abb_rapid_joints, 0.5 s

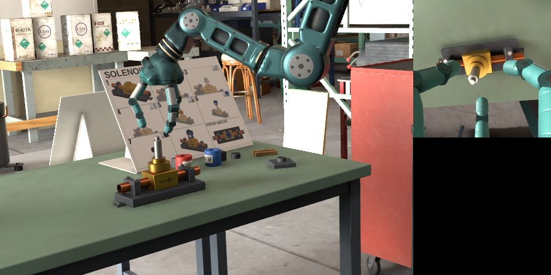R joints -13 13 106 12 -75 161, 512 125 167, 11 2 -99, -84 -54 -10, 63, tips 0 -40 152, 35 20 152, -34 20 152. Torso joints 845. Base. Camera -461 1349 444, 56 -81 -20, -83 -56 -5
MoveAbsJ [-13.4,13.1,105.6,12.3,-74.5,161.3], vmax, fine, tool0;
g_MoveTo 63.5;
Set_thumb [0.0,-40.3,151.9];
Set_index [34.7,20.0,152.4];
Set_middle [-34.4,19.9,152.1];
Set_torso [845.0];
Set_base [0.0,0.0,0.0];

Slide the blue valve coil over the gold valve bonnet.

MoveAbsJ [-3.2,-1.5,111.0,19.0,-47.3,149.3], vmax, fine, tool0;
g_MoveTo 63.9;
Set_thumb [0.0,-40.4,151.9];
Set_index [35.0,20.1,152.4];
Set_middle [-34.8,19.9,152.1];
Set_base [-0.1,0.0,0.0];
